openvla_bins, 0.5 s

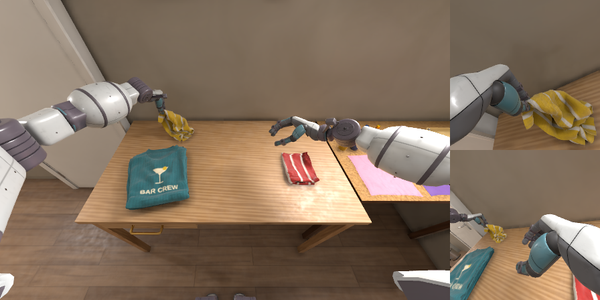R 227 -58 728, -81 44 38, -10 -75 66, 50, tips 22 23 153, 30 93 155, 6 93 155. L -366 -233 959, -2 55 84, 11 83 -54, 0, tips 20 -48 154, 30 -63 155, 6 -58 153. Base. Head 0 49. Camera 1546, 0 -66 -75

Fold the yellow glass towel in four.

128 128 128 128 128 128 107 128 128 128 128 128 128 128 128 128 161 98 89 140 131 133 0 128 128 128 128 128 128 128 128 128 128 128 128 128 128
